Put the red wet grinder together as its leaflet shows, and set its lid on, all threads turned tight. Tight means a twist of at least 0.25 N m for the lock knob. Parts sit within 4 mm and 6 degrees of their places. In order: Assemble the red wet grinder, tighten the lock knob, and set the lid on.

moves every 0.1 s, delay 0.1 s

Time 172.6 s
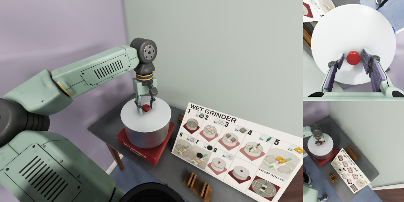C538 R495576340500600500411500454052e430539283

R501470496500500500528
R501476486
R501485474e497491483
R502494461
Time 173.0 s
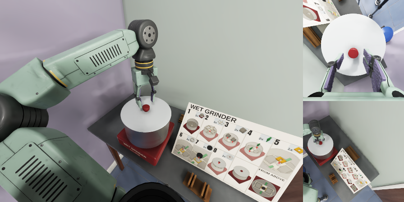C538 R496566336500600500411500454062e431535280

R503498453e488504478
R503500452e487509480
R503500456
R503500462
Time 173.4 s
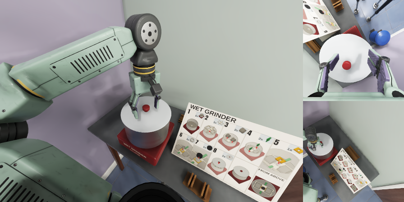C538 R497565321500600501411500454080e427536273

R502500469
R501500478
R501500485e497506499
R501500492e498506503
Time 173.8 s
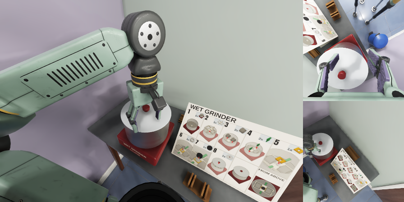C538 R498565307500600500411500454080e424537266

hold
hold
hold
hold
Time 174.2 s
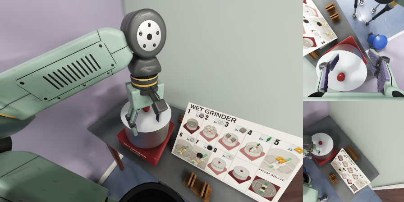C538 R498565305500600500411500454080e424539267

hold
hold
hold
hold
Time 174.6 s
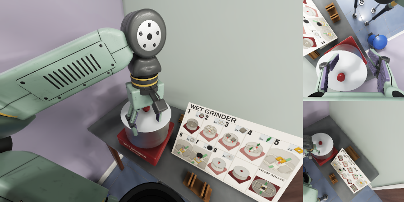C538 R498565305500600500411500454080e424539267

hold
hold
hold
hold
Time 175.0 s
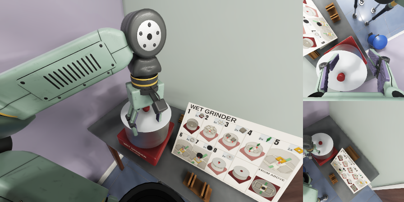C538 R498565305500600500411500454080e424539267

done
